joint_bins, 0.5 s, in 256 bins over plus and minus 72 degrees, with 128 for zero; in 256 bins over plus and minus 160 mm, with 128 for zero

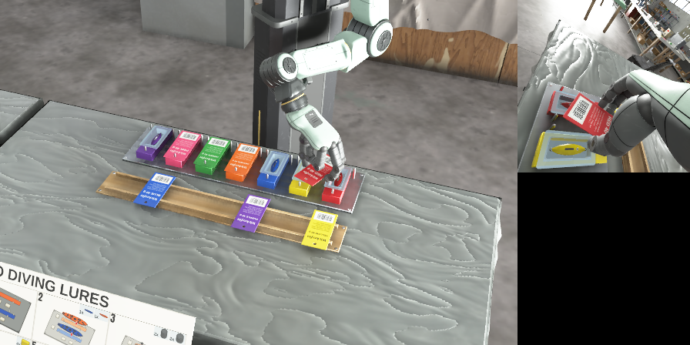R joints 81 -17 118 39 -100 -87, 243 -209 79, 3 -1 -100, 98 22 3, 56, tips 19 18 149, 31 93 150, 8 93 150, -14 49 76. Torso joints 785. Base. Camera 1232 -1118 1113, -63 46 -62, 58 82 2

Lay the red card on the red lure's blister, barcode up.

111 131 121 127 118 111 117 128 128 128 128 128 128 128 128 128 128 128 128 128 128 128 128
